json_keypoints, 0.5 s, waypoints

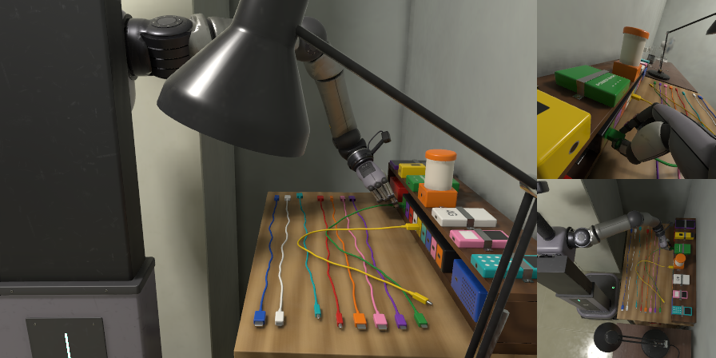R 188 -640 47, -8 -57 -82, -99 10 3, 3, tips 14 29 103, 13 52 105, 6 38 52, -8 37 47. Base. Camera -808 -349 392, 96 1 -28, 0 -100 -1
{"arm": {"points": [197.5, -571.5, 144.5, 199.3, -641.3, 46.3, 176.3, -638.9, 46.9], "thumb": [13.7, 29.3, 103.4], "index": [12.8, 51.9, 105.5], "middle": [5.8, 38.1, 52.2], "ring": [-8.3, 36.5, 47.2]}, "base": [0.0, 0.0, 0.000]}

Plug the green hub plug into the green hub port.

{"arm": {"points": [200.3, -558.1, 167.8, 207.3, -627.4, 69.1, 179.4, -625.5, 69.7], "thumb": [13.9, 25.3, 103.8], "index": [12.8, 55.7, 105.7], "middle": [5.8, 37.7, 52.7], "ring": [-8.2, 36.1, 47.2]}, "base": [-0.1, 0.3, 0.000]}
